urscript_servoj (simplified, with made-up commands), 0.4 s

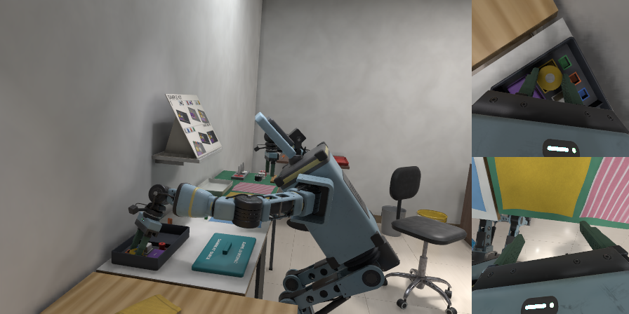R joints 146 83 -72 130 -63 115 -149, 343 -376 924, 0 1 -100, 38 -92 -1, 110. L joints 132 62 -90 66 71 -78 53, 645 604 804, 29 30 -91, 73 -68 1, 45. Torso joints 224. Base. Camera 43 1698 1352, 23 -96 -16, -97 -25 6
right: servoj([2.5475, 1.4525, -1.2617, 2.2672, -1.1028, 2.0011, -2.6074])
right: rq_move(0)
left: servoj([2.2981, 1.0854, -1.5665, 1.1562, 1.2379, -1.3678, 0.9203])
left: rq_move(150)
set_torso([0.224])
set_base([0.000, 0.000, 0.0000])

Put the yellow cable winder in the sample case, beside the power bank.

left: servoj([2.2806, 1.1042, -1.5734, 1.2027, 1.1869, -1.3249, 0.9650])
left: rq_move(173)
